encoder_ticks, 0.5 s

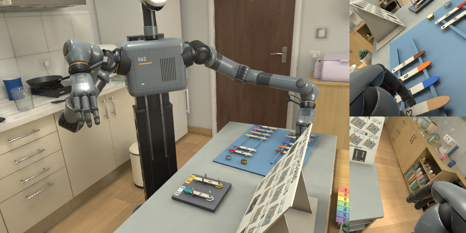R joints 19 38 9 138 41 -115 28, 480 -300 325, 0 0 -100, 100 0 0, 96, tips 17 -13 122, 29 106 123, 6 107 125, -18 107 121. L joints -14 58 19 83 94 -73 -69, 402 577 38, 0 0 -100, -72 69 0, 3, tips 16 -32 123, 25 -60 125, 6 -44 73, -13 -40 65. Torso joints 706. Base. Camera 1334 -260 596, -91 24 -34, 28 96 -7
2267,2484,2149,3613,2515,745,2372,96,17,-13,122,29,106,123,6,107,125,-18,107,121,1888,2713,2260,2996,3114,1213,1269,3,16,-32,123,25,-60,125,6,-44,73,-13,-40,65,706,0,0,2048

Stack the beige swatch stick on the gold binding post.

2267,2484,2148,3613,2514,745,2372,96,17,-13,122,29,106,124,6,107,125,-18,107,121,1810,2703,2268,3255,3051,1271,1500,0,17,-37,122,24,-56,124,6,-44,69,-13,-41,61,706,0,0,2048
